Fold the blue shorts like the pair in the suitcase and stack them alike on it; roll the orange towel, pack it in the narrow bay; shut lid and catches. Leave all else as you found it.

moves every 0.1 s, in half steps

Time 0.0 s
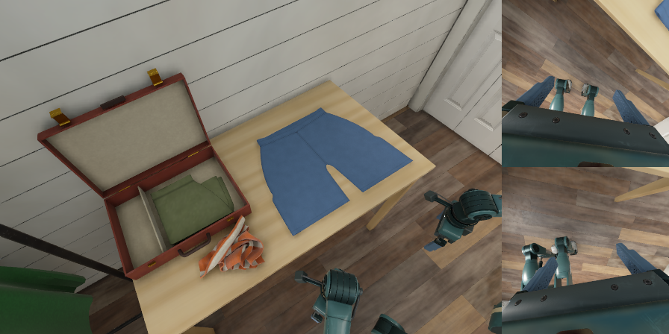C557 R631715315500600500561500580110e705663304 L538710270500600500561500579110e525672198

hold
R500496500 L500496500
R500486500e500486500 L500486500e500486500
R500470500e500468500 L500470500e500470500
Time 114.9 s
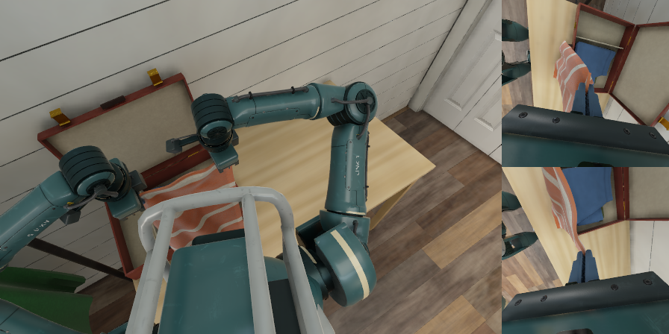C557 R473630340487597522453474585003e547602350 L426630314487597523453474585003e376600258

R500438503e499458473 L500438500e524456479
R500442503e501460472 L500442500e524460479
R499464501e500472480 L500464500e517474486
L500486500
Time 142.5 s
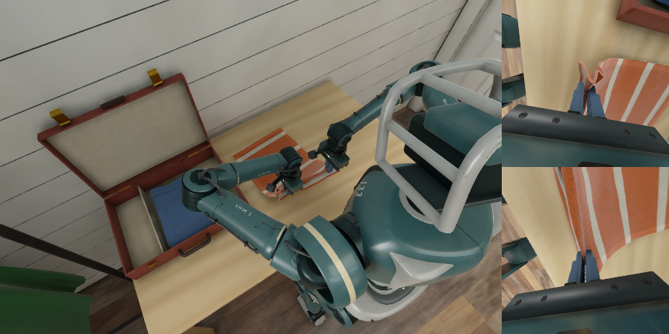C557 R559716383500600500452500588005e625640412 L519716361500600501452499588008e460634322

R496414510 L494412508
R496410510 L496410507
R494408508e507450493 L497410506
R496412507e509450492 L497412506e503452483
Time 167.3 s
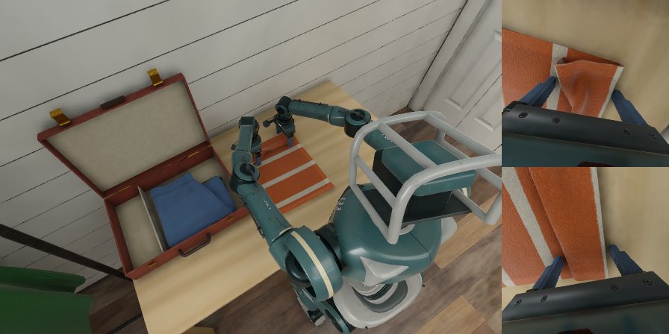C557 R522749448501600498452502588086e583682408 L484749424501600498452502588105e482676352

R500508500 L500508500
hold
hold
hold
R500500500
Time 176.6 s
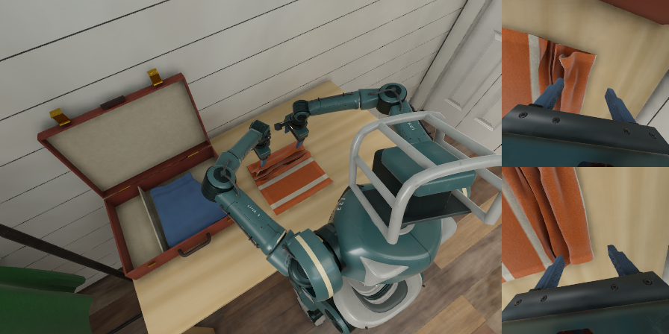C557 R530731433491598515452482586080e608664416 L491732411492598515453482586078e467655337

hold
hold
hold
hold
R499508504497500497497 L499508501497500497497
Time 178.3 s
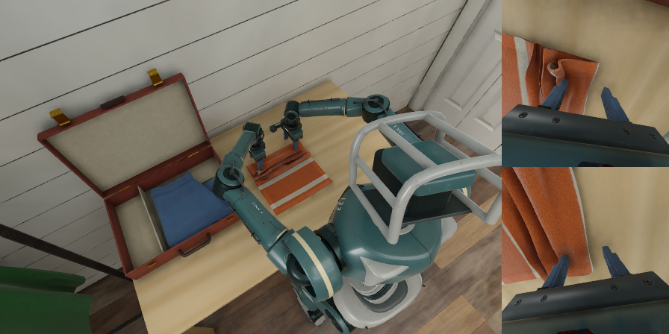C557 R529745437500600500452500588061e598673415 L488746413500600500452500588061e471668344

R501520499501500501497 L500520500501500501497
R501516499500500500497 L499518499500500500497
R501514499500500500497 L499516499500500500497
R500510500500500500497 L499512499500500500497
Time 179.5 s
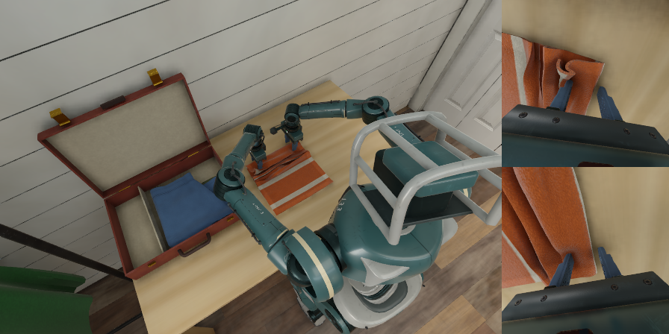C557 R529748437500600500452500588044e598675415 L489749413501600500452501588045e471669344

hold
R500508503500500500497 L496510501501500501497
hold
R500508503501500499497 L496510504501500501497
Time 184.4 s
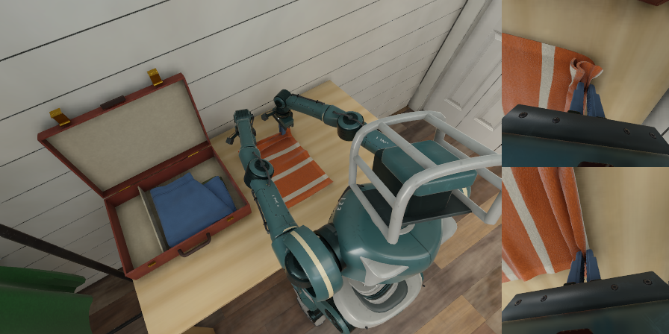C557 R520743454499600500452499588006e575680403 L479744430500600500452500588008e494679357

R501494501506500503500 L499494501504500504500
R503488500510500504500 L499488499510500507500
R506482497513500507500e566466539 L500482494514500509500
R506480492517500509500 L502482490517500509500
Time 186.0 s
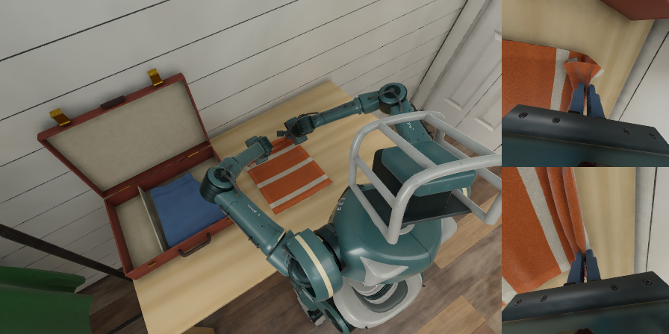C557 R526738443474584548460446574006e609664417 L484739420474584548460446574007e466657337

R512508480518500510500 L510508482518500510500
R512512480518500510500 L509510480515500510500
R510512482517500509500 L509514480515500510500
R510514482515500507500 L510516482517500509500
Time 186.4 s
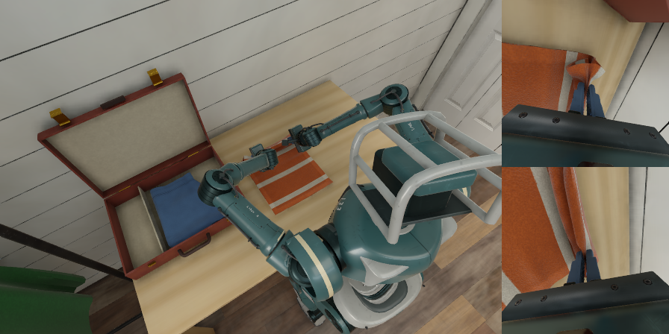C557 R528740439468575558464434566006e612666417 L486741416469576558464435566007e464658335

R509514483515500507500 L510516482517500509500
R509516486515500510500 L506514486515500510500
R506514492514500509500 L504512493514500509500
R501512499511500506500e494514500 L501512499511500506500
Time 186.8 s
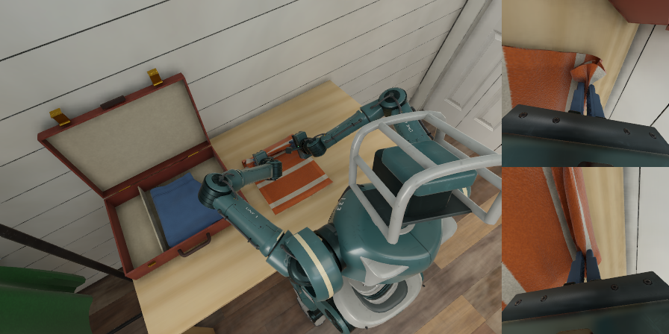C557 R530743437464567565468426559006e613670418 L488744414465567565468426559007e463663335

R499510501507500504500e494508500 L499512501
R497508503506500503500 L497510503504500501500
R500508503504500501500 L499506504503500503500
L499506501503498503500
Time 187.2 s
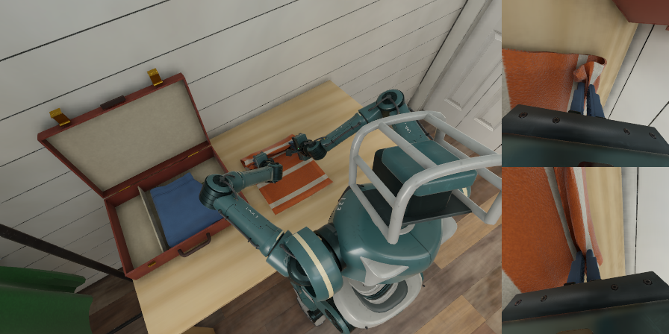C557 R529745437463564567469423556006e612672418 L487746414464565567469424557007e463665336

hold
hold
R499498501500500500504
R499498504500500500503 L499498501500500500506
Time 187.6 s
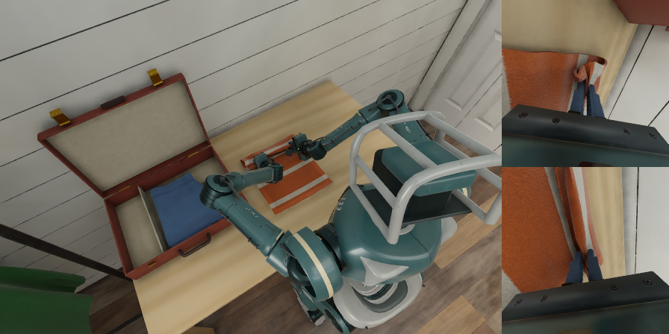C557 R529745437463564567469424557011e612672418 L487746414463564567469423556009e463666336

R499496504501500501507 L497496503500500500510
R497496506 L497496506
R497494506500500500515 L497496506500500500509
R497492506 L497492506
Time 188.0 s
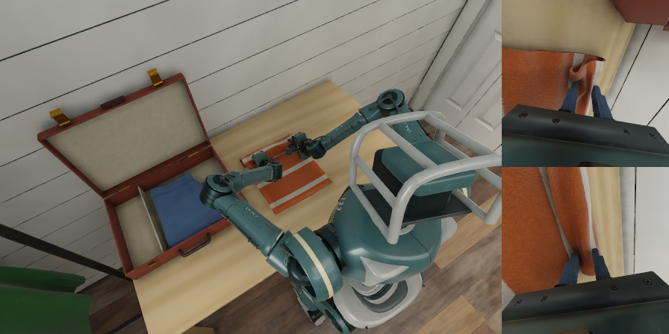C557 R529744439463564567469423556026e612672418 L487745415463564567469423556026e463665336

R497490503 L500492503499500499503
R500488497496500496500 L501488499494500497500
R503484494490500493504 L503484494490500496500
R504480493487500493500 L504480490489500494500e503466494
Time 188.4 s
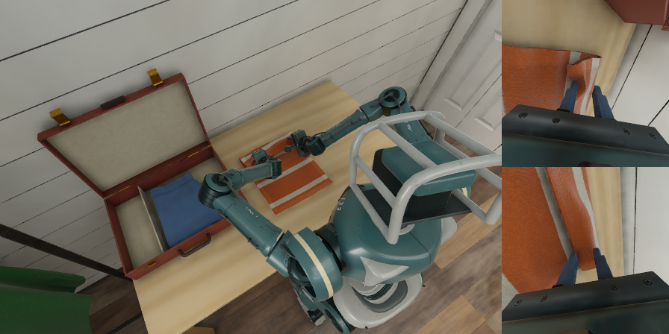C557 R529741438465568564467427560030e612669418 L487742415464568564467427560028e463662335

R506480492487500493505 L504480490486500491507e502468493
R503482497482500490500 L501482496480500488500e496480490
R499484504475500485504 L497484503475500485504e494490491
R494486511471500484500 L493488510471500484500e501492499
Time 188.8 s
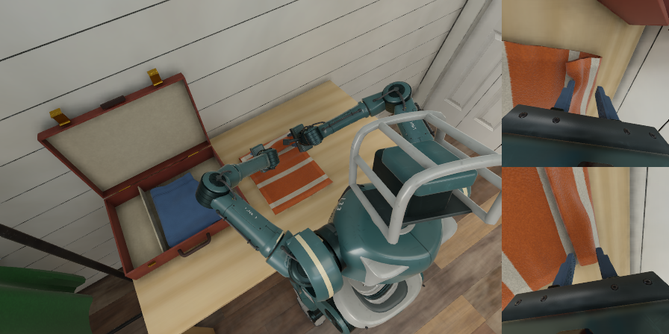C557 R529737438471580553461440570039e613663417 L487739414471580553462440570039e463658334

R493488515471502484505 L493488515471500484505
R491492517471502484500 L493490518471500484500
R490494518471500484500 L493494518471500484500
R491500517469500482500 L491500517469500482500
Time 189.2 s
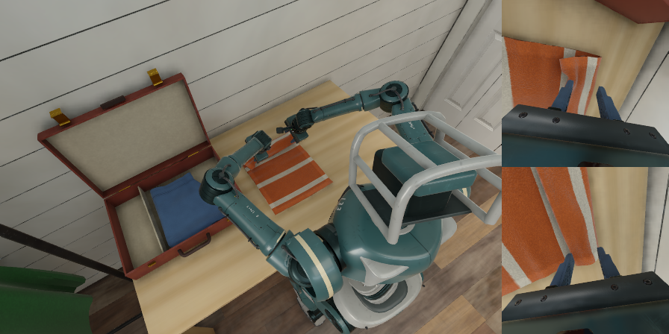C557 R527735441481592534456461581044e609661416 L485737418481592534456461581044e465657336

R491504517469500482500 L493502515468500481500
R491506517469500482500 L491504514468500481500
R493506515469500482500 L493506513469500482500
R494506511468500481500 L494504511469500482500
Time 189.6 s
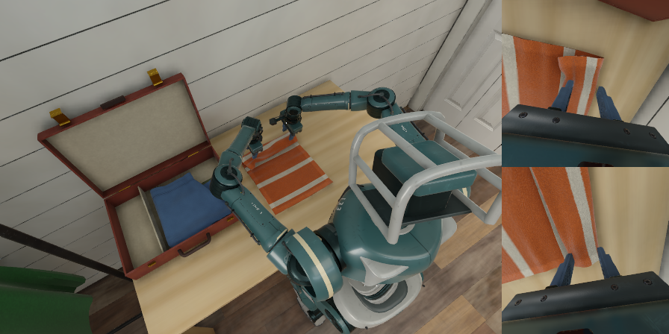C557 R526736444494599511453487587044e600666415 L483737421494599512452487587044e470663343

R496504507472500483500 L497502508471502484500
R499500504482500490500 L500500503482502490500
L500500500493500496500
hold
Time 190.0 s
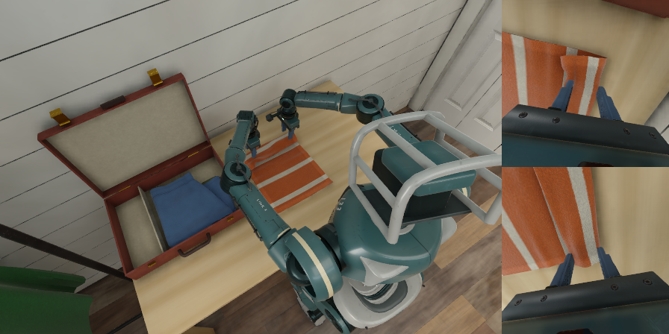C557 R525736445500600500452500588044e592670412 L483737422500600500452500588044e476668348

hold
R504506496506500503497 L503506494504500504497
R506512489510500504495e528486509 L507512487510500507500
R509516483511500506500e530484510 L513516479513500507500
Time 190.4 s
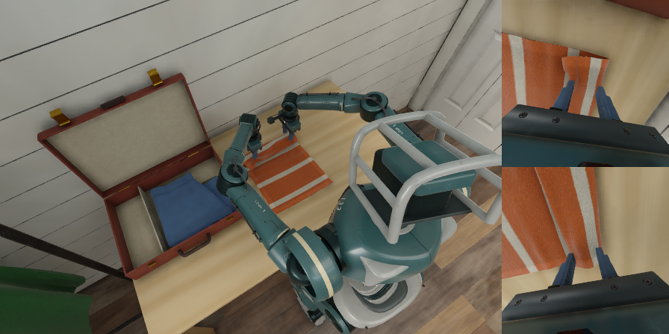C557 R526738444498600504452495588039e595669413 L485739420497600504452495588041e474667346

R509516480511500506497 L515518478511500506495
R509518483511500506500 L513520479511500506500
R507518487510500507500 L510518485510500504500
R504518490507500504500 L506518489507500504500
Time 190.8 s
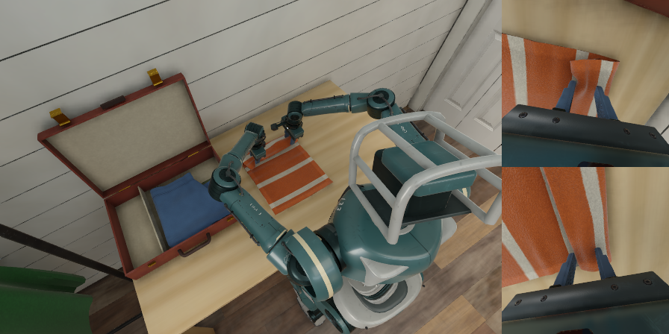C557 R528742440493599512453486587036e600667415 L487743416493599512453486587036e469665342

R503518494503500503500 L504518493504500501500
R501520496503500503500 L503518494503500500500e497498497
R501520496 L501518496501500501500
R501516496503500500500 L503514497503500503500
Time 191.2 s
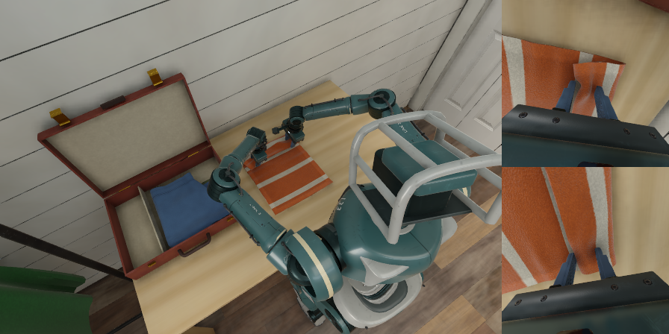C557 R528746439492599514453484587036e602668416 L488747415492599514453484587036e468665341

R501512499503500500500 L501512499
R500506500 L499506499
R500504500
hold
hold
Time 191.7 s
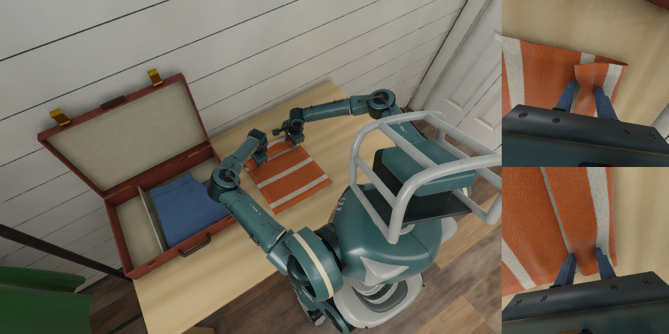C557 R528747439492598516453482586036e602669416 L488748414492599515453483587036e468665341

hold
R499502501500500500494 L499502501500500500494
R499502504 L497502506
R497502506500500500494 L497502506500500500494
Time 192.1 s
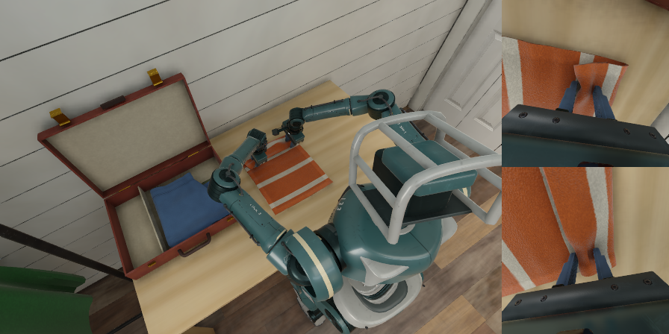C557 R528747440492598516453482586027e601669416 L487748415492599515453483586026e468665341

R497502506 L497500506
R496502507500500500494 L497500506500500500494
R497502508 L497502508
R497504508500500500494 L497502508500500500494
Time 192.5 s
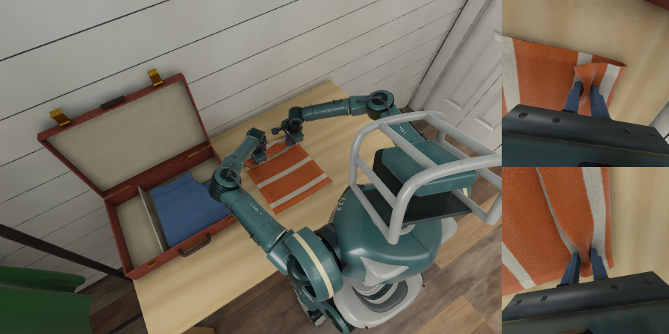C557 R527747441492598515453482586017e601670415 L487748416492599515453483586015e469666342

R497504508 L497502508
R497504508500500500494 L497502506500500500495
R497504508 L497502506
R500504506500500500496 L497500503500500500497
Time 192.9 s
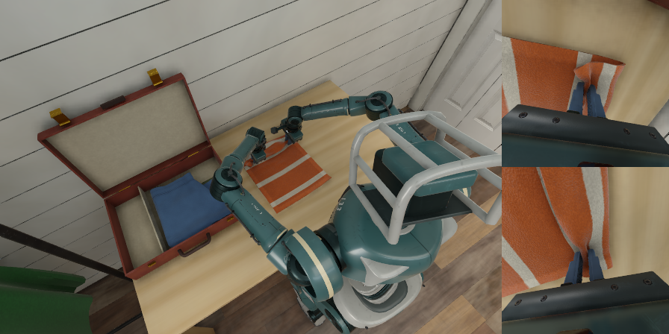C557 R526747442491598515452482586011e600670415 L486748417492599515453483586007e469667343

hold
hold
L499502501500500500497
R500504503500502500497
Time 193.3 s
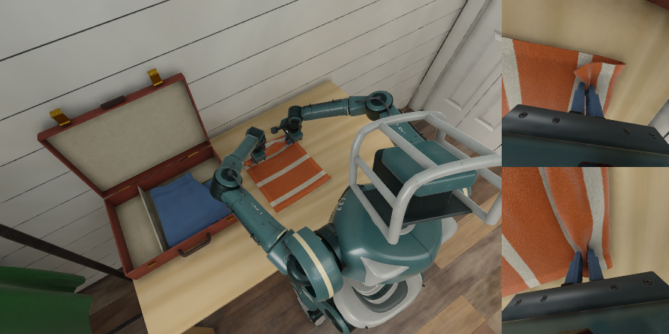C557 R526747442491598515452482586011e600670415 L486748417492599515453483586005e469667343

R500504506500502500497 L497502503
R500504506500500500497
R500504503500500500497
R501504501500500500497 L500502500500500500504
R501504501501500499497
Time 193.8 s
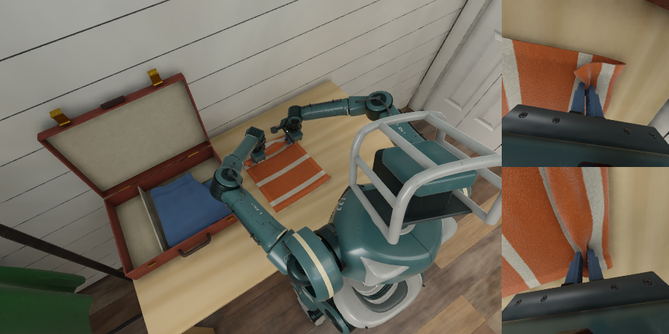C557 R526747442491598515453482586011e600670415 L486748418492599515453483586005e469667343

R500504503501500499497
R500504503500500500497
R501504501500500500497
R501504501500502500497
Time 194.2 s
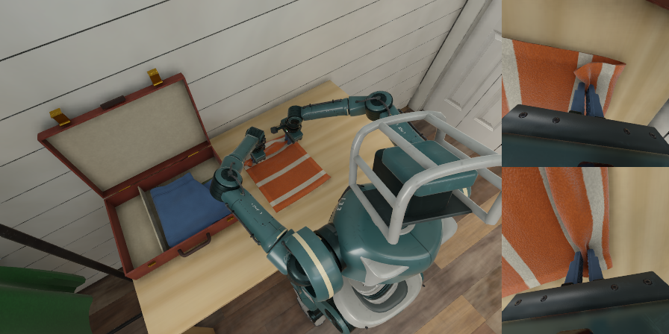C557 R526747442491598516452482586011e600670415 L486748418492599515453483586006e469667343

R501504504499502499497
R500504503499500499497
R501504501500500500497
R501504501500500500497
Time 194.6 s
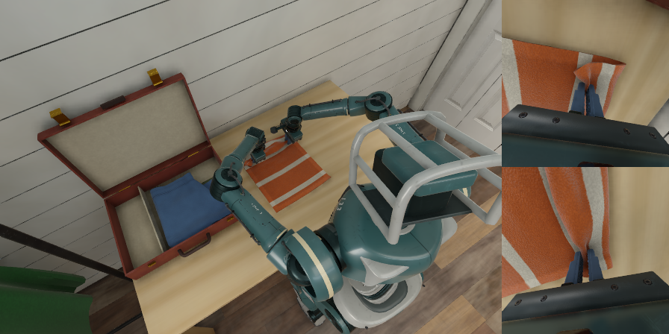C557 R526747442491598515453482586011e600670415 L486748418492599515453483586006e469667343

R501504501500500500497
R501504501500500500504
hold
hold
